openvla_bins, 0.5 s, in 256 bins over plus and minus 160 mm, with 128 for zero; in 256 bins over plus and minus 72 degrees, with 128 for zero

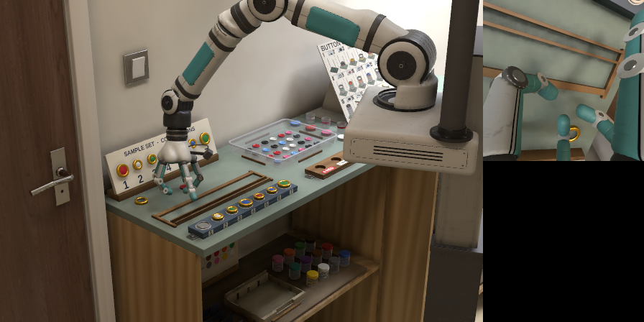R -179 89 2090, -2 99 15, -98 1 -18, 34, tips 0 -25 133, 109 -35 133, 15 20 133, -15 20 133, -115 -37 127. Base. Camera 955, -1 -92 -40

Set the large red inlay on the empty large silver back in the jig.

135 98 192 148 192 143 54 128 128 128 128 128 128 128 128 128 128 128 128 129 128 128 128 128 128
